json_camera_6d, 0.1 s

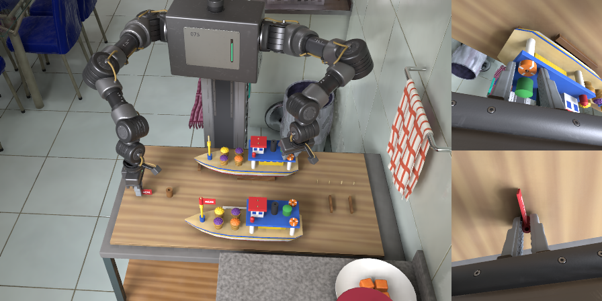R -312 146 1714, 1 72 70, -6 70 -72, 12. L 231 15 1694, -9 40 91, -95 25 -20, 34. Base. Camera 1328, -1 -72 -70
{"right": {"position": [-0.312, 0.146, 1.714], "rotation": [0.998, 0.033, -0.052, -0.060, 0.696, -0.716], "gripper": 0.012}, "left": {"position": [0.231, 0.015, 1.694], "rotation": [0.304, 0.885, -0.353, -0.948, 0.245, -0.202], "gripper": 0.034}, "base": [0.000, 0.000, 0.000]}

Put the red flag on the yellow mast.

{"right": {"position": [-0.311, 0.133, 1.701], "rotation": [0.998, 0.034, -0.052, -0.061, 0.694, -0.717], "gripper": 0.000}, "left": {"position": [0.233, 0.002, 1.684], "rotation": [0.304, 0.885, -0.354, -0.948, 0.245, -0.202], "gripper": 0.034}, "base": [0.000, 0.000, -0.001]}
